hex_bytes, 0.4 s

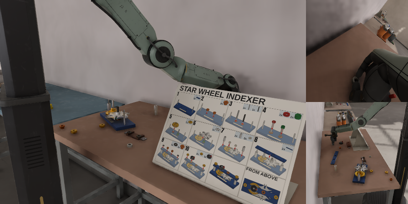R 416 439 953, 0 100 0, 76 0 -65, 6, tips 22 37 129, 24 71 131, 8 53 77, -14 50 69. Base. Camera 442, 0 27 96, 100 1 0

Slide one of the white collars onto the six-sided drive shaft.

7CA7427527E97F27ADFFF80080080080080080080080B7EB80080C7EC800800800
